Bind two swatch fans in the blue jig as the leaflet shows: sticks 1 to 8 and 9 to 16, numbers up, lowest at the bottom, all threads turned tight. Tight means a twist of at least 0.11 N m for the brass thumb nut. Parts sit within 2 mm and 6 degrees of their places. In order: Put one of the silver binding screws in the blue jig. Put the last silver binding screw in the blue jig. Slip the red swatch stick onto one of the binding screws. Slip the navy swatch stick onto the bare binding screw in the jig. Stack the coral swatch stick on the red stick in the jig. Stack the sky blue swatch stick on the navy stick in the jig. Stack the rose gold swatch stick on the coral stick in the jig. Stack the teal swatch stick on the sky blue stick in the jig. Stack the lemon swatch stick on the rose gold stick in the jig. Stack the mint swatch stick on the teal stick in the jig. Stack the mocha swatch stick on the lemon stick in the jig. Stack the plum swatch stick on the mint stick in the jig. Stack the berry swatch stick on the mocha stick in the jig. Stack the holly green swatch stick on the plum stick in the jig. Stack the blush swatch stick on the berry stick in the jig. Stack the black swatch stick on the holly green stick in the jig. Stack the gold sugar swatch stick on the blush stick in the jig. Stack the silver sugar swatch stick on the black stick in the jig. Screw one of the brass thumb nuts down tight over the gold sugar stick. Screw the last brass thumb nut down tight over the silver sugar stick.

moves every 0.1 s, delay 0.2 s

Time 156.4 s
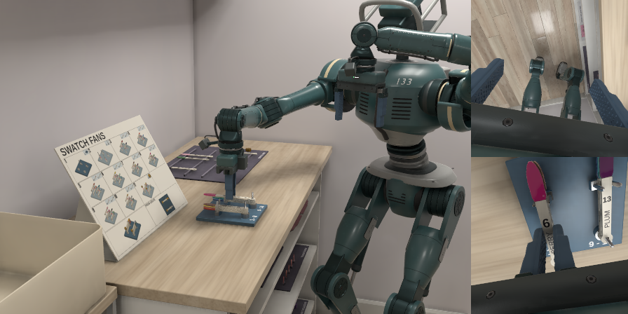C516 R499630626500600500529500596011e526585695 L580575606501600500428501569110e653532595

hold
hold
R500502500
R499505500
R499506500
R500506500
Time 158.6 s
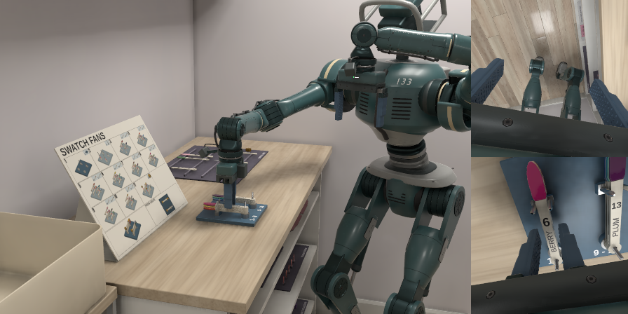C516 R498636626500600500529500596024e527588695 L580575606501600500428500569110e653532595

R490493545
R487501554
R487503556
R487503557
R487503557501500499503e490504555
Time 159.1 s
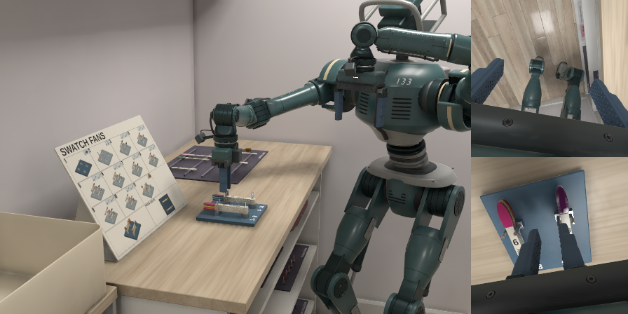C516 R494630645499600499529501596024e518590712 L580575606501600500428500569110e653532595

R487504557e493500554
R487504556e497498554
R487503556
R487503556
R486503556
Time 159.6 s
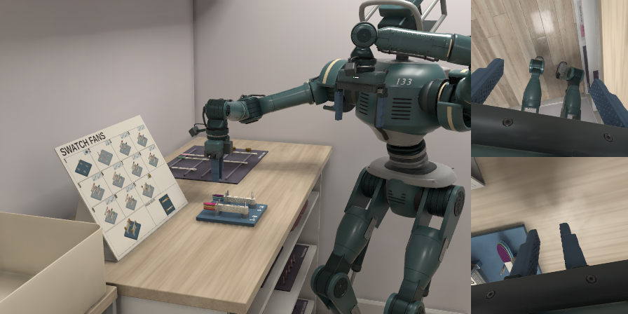C516 R487632674500600500529500596027e513592741 L580575606501600500428500569110e653532595

R486503556
R487503556
R487504556
R487503556
R487503556
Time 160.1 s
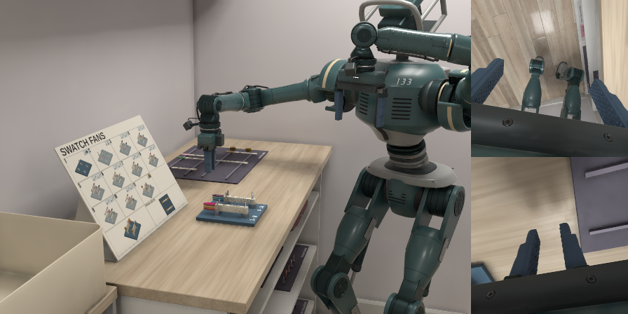C516 R480633703500600500529500596027e516587766 L580575606501600500428500569110e653532595

R487503556
R487503556500500500503
R486503556
R486503556
R487503556501500500500
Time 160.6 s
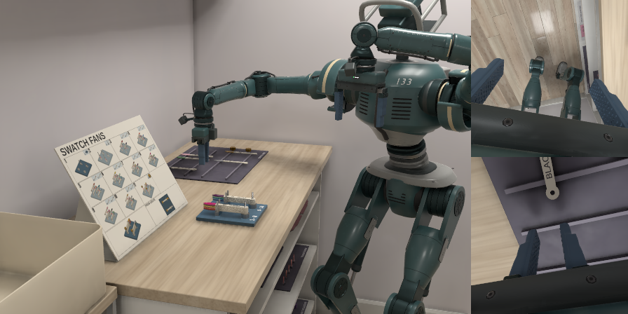C516 R473635732500600499529501596030e524576785 L580575606501600500428500569110e653532595

R487502556
R488503554
R488503550
R490502540
R494501528
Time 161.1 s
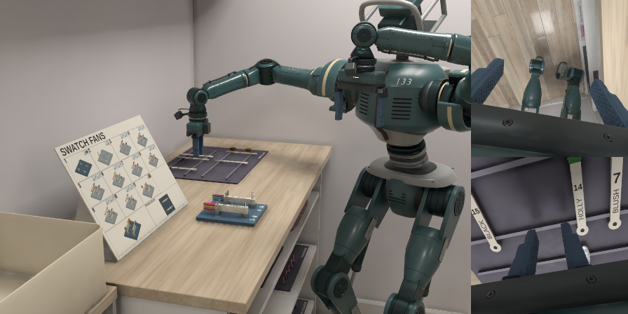C516 R466637761500600500529500596030e531565794 L580575606501600500428500569110e653532595

R497500514
R499500505
hold
hold
R500507499501500500495
R500514499500500500494
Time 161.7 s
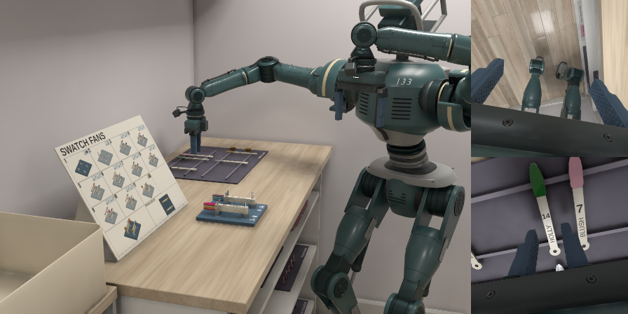C516 R464637771500600500529500596030e533563795 L580575606501600500428500569110e653532595

R501517499
R500513500
R500507500
hold
hold
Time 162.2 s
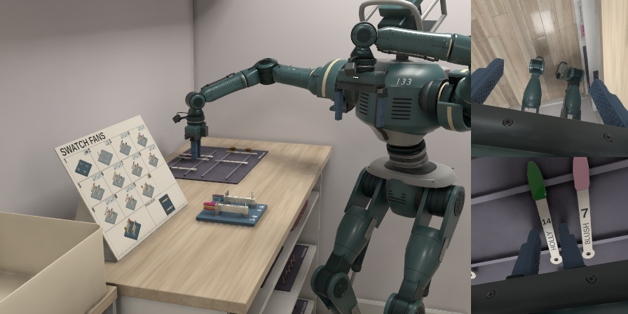C516 R464643771500600500529500596024e532565794 L580575606501600500428500569110e653532595

R500500500500500500476
hold
hold
hold
hold
hold
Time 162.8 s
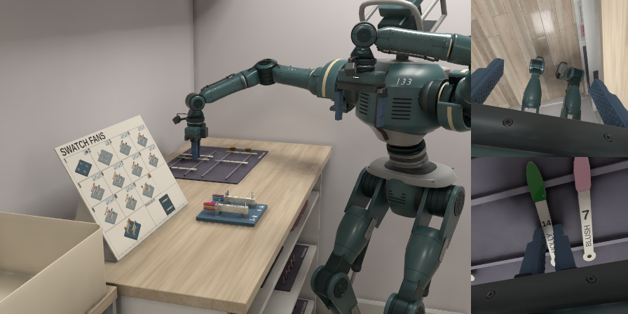C516 R464644771500600500529500596012e531565794 L580575606501600500428500569110e653532595

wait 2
R501488498
R503478492
R507478476
R512486459
R515492450
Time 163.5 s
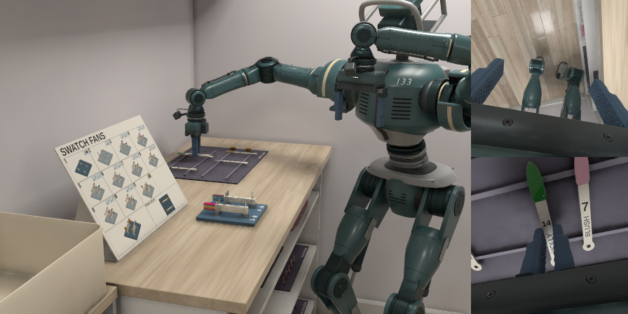C516 R465638768500600500529500596011e532563795 L580575606501600500428500569110e653532595

R517494447
R517496447
R517496446
R516496446
R516496447
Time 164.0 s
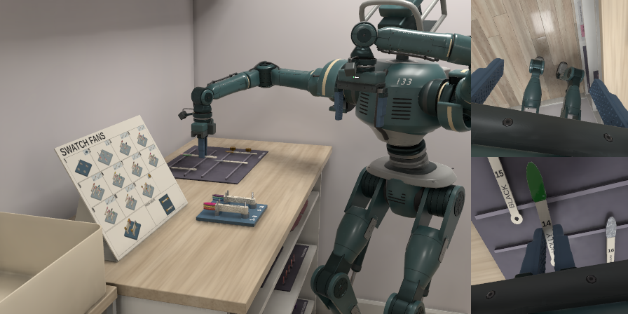C516 R473634742500600500529500596011e530568792 L580575606501600500428501569110e653532595

R517496446e483522474
R517497447
R517496446499500500500
R517498447
R516497447
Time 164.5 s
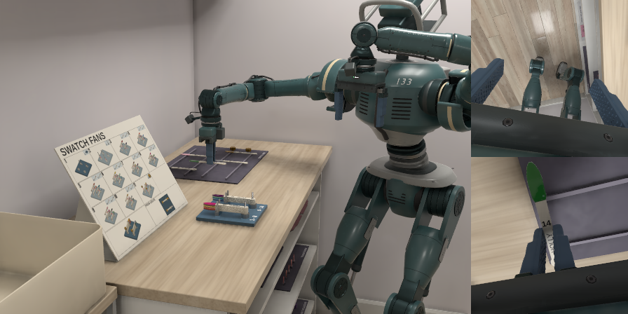C516 R482632715500600500529500596011e521580780 L580575606501600500428501569110e653532595

R517498447
R517498447
R517498447
R517497447
R516497448
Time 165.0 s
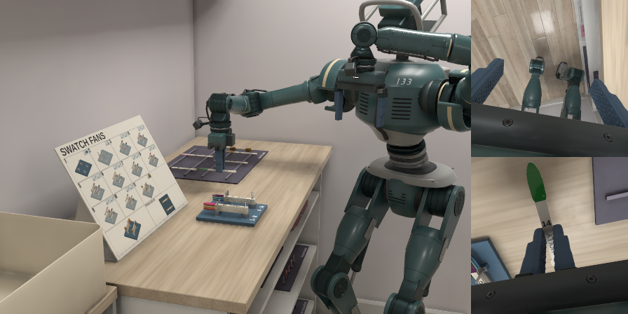C516 R490630687500600500529500596011e515590759 L580575606501600500428501569110e653532595

R516498448e499502451
R516499447e502501451
R516501449e505500453
R515503453
R512504463
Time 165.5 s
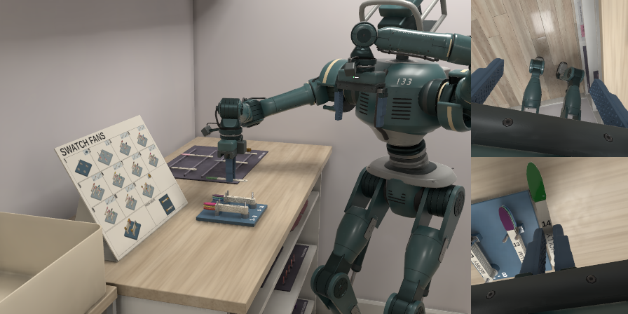C516 R499629659500600500529500596011e514593733 L580575606501600500428501569110e653532595

R508503474
R504502487
hold
hold
hold
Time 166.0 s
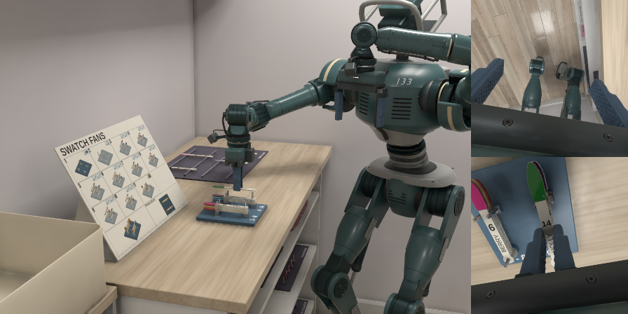C516 R503630645500600500529500596011e517593717 L580575606501600500428501569110e653531595

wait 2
R500502500
R499504500
R500506500
R500505500
R500505500
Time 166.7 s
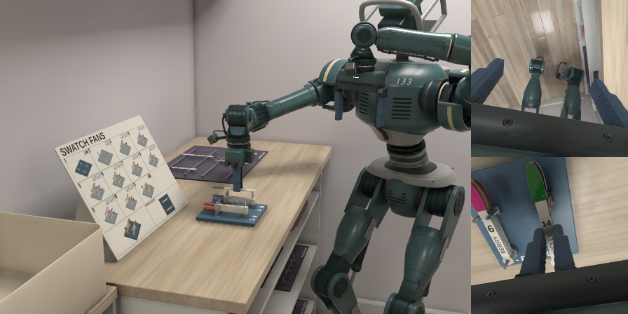C516 R503631645500600500529500596011e517593717 L580575606501600500428500569110e653531595

R500505500
R500506500
R500506500
R500506500
R500505500
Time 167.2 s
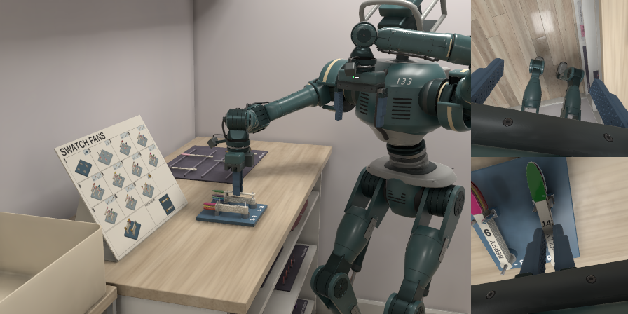C516 R503634645500600500529500596011e517595718 L580575606501600500428500569110e653531595

hold
R500501500500500500513
hold
hold
hold
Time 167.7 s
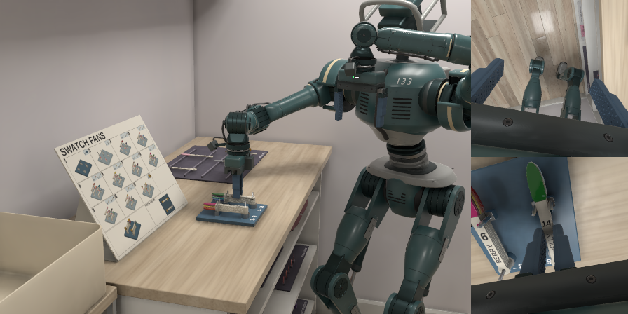C516 R503636645500600500529500596014e518595718 L580575606501600500428500569110e653531595

hold
hold
R499488504
R497478511
R492481529
R488493546
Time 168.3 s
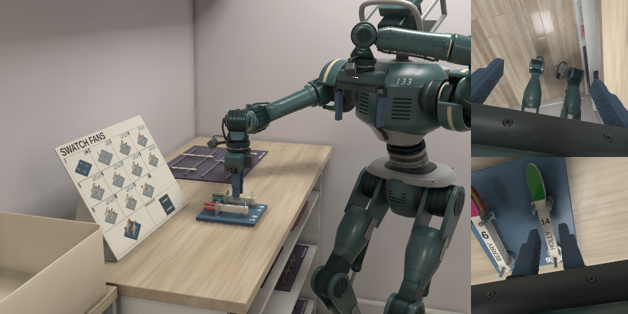C516 R503633646500600500529500596024e517595718 L580575605501600500428500569110e653532595

R485501555e491498554
R485503556
R486503556
R486503557
R485503557
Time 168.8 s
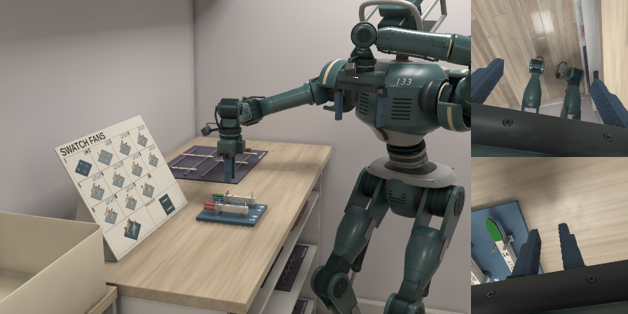C516 R496631671500600500529500596024e513593740 L580575606501600500428500569110e653532595

R484503557501500500503
R485504557
R485504557
R485503557
R485503557
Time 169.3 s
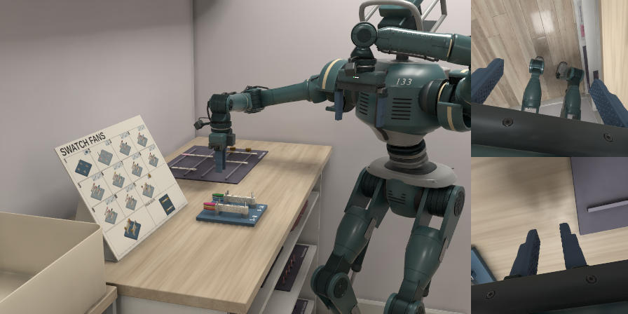C516 R489632701499600500529500596027e517588767 L580575606501600500428500569110e653532595

R485503557
R484503557
R485503556
R485503557500500500503
R485503558
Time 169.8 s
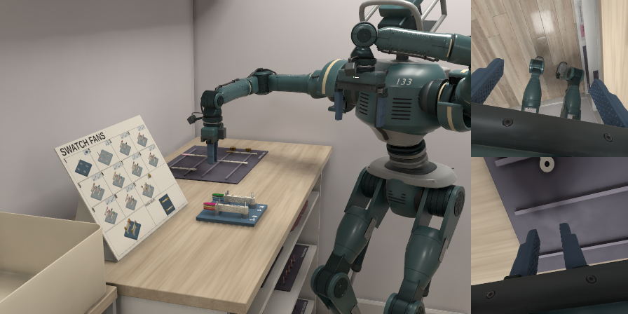C516 R481634730500600500529500596027e526574788 L580575606501600500428500569110e653532595

R485503558
R485503557
R485503556501500500500e510491508
R485503556e508494506
R487503552
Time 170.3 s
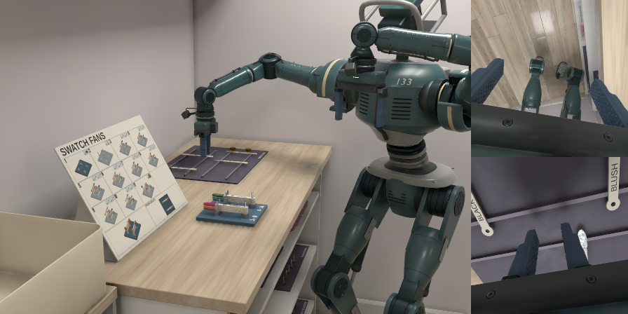C516 R473636760500600499529501596030e535560796 L580575606501600500428500569110e653532595

R490503542
R493502528
R496501515
R498500505
hold
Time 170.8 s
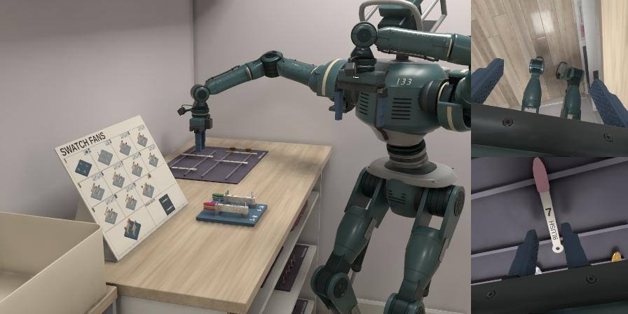C516 R468637781500600499529501596030e537558798 L580575606501600500428500569110e653532595

hold
R500507499501500500495
R500514499500500500494
R500516500
R500513500
R500507500
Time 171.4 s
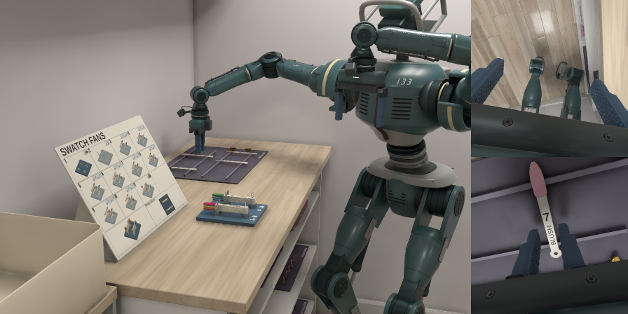C516 R467640781500600500529500596024e536559798 L580575606501600500428500569110e653532595

hold
hold
R500500500501500500476
hold
hold
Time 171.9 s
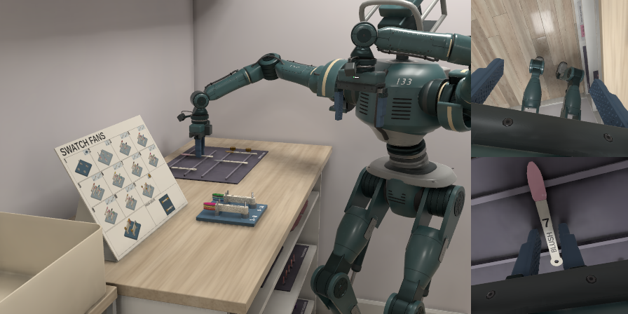C516 R467643781500600500529500596024e535560797 L580575606501600500428500569110e653532595

hold
hold
hold
hold
hold
hold
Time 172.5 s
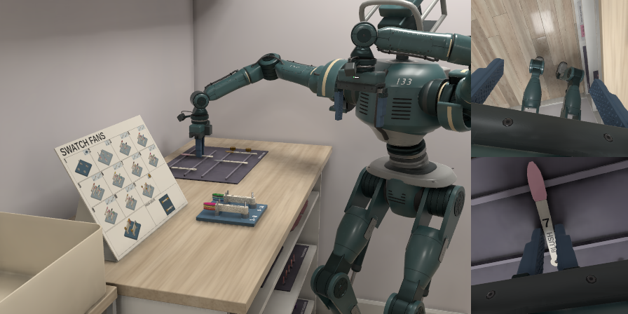C516 R467644781500600500529500596012e535560797 L580575606501600500428500569110e653532595

hold
R501488497
R502478491
R505478474499501500500
R508487457
R510493447
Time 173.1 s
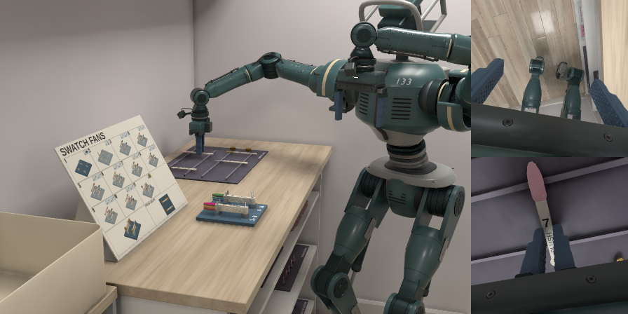C516 R468639780500600500529500596011e536559798 L580575606501600500428501569110e653532595

R511496444
R511496444
R511496443
R511496443
R511497444
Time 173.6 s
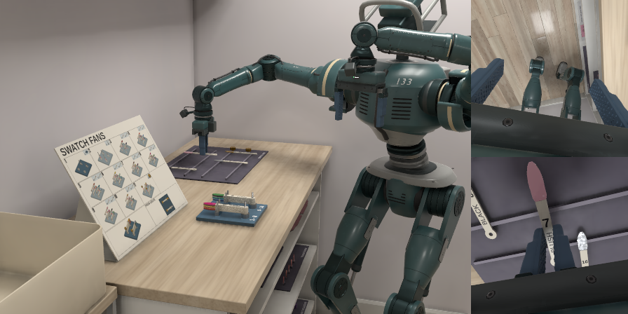C516 R473634754500600500530500595011e533562795 L580575606501600500428501569110e653532595

R511497444
R511497444
R511497444
R511497444499499500500
R511497444e483522460
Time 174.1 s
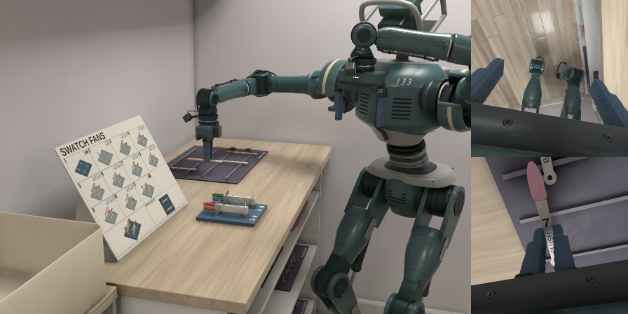C516 R478632725500600501530500595011e524577785 L580575606501600500428501569110e653532595

R512498444e484518456
R511498445
R511498445
R511498444
R512498444
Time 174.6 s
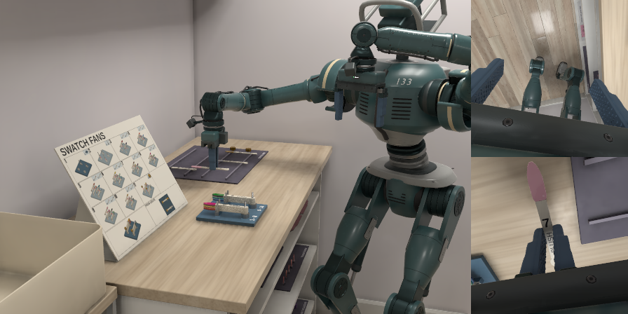C516 R484631696500600500529500596011e516589763 L580575606501600500428501569110e653531595

R511497445
R511498445
R511498445
R511498444
R511498444
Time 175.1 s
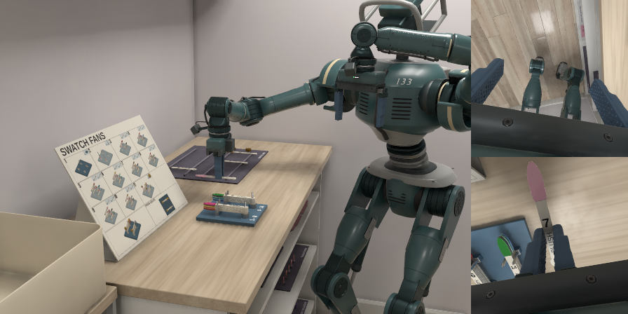C516 R490629667500600500529500596011e513593736 L580575606501600500428501569110e653532595

R511499446e512488449
R510501447499500501500
R509502451
R508504461
R505503473
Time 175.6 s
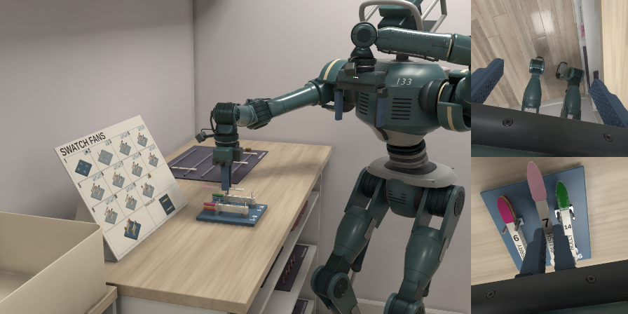C516 R496629638500600500529500596011e519589708 L580575606501600500428501569110e653532595

R501502486
hold
hold
hold
hold
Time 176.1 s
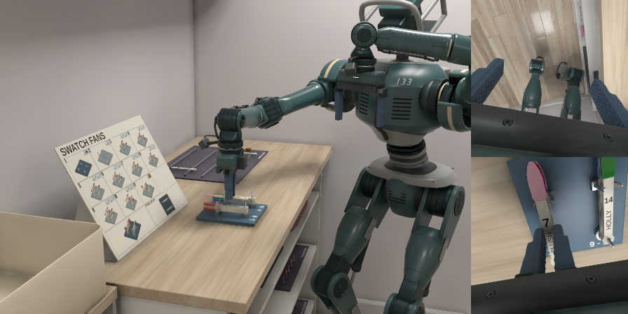C516 R498630626500600500529500596011e526585695 L580575606501600500428501569110e653532595

R500502500
R500504500
R500505500
R500505500
R500505500
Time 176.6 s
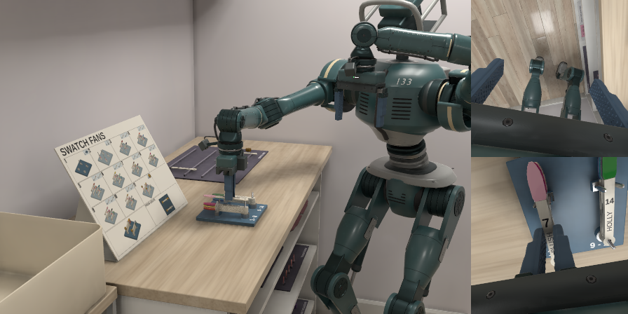C516 R498631626500600500529500596011e526586695 L580575606501600500428500569110e653532595

R500505500
R500505500
R500505500
R500505500
R500505500
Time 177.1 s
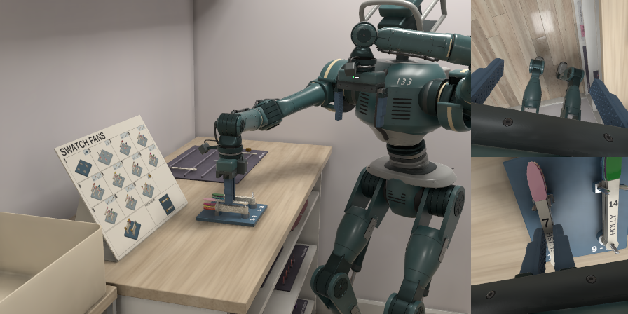C516 R498634626500600500529500596011e526587695 L580575606501600500428500569110e653532595

R500504500
hold
R501500500500500500513
hold
hold
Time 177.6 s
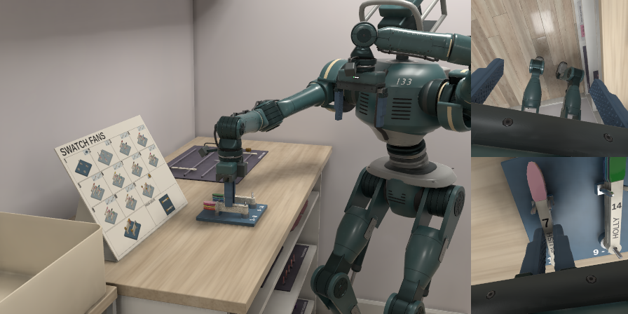C516 R498635626500600500529500596012e527588695 L580575606501600500428500569110e653532595

hold
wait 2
R498490504
R495480511
R489483526
R484494541
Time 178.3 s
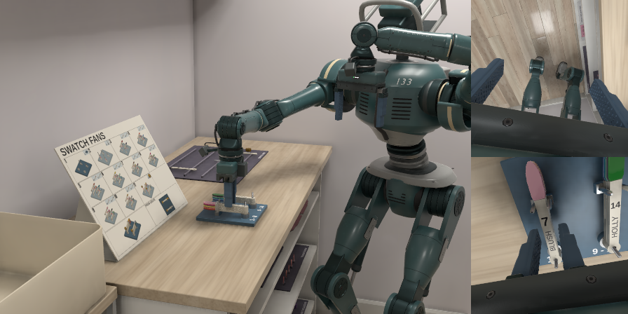C516 R498634626500600500529500596024e526588696 L580575605501600500428500569110e653532595

R481502550
R481504551501500500503e482507549
R481504551
R480504552
R479504552500500499500
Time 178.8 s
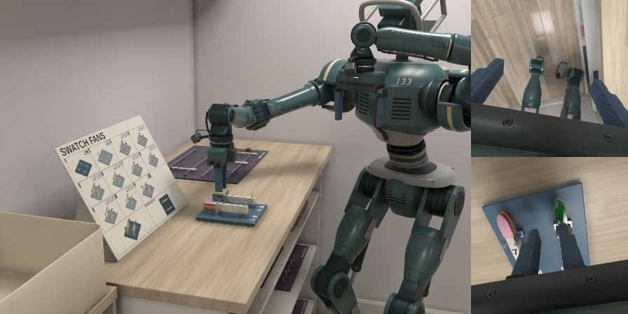C516 R490630647499600500529501596024e517591716 L580575606501600500428500569110e653532595

R480504551
R480504552
R480503552
R480503552
R480504551
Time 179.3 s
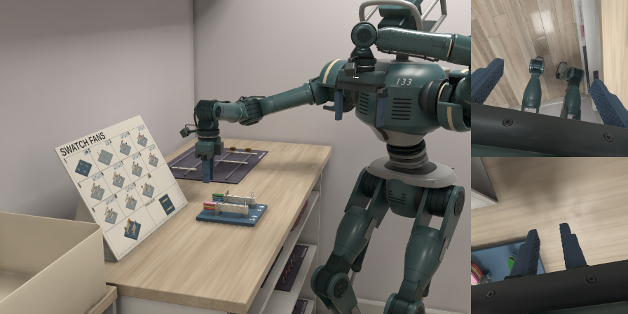C516 R480633674500600500529500596027e513592740 L580575606501600500428500569110e653532595

R480504551
R480504551e505489535
R480503552
R479504552501500500503
R479503552
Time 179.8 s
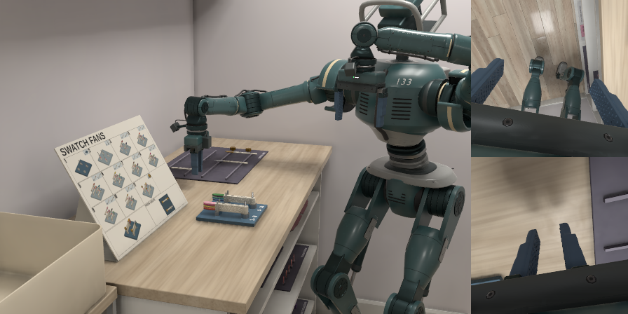C516 R469634700500600500529501596027e515589760 L580575606501600500428500569110e653532595

R480504552
R481503550
R482503546
R486502536
R491502525
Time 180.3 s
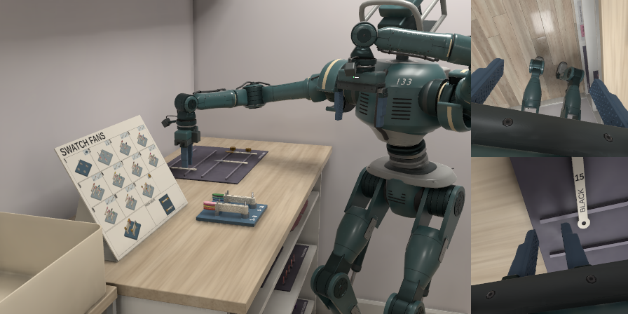C516 R459636727500600500529500596030e518584773 L580575606501600500428500569110e653532595

R495501513
hold
hold
hold
R501507499500500500495
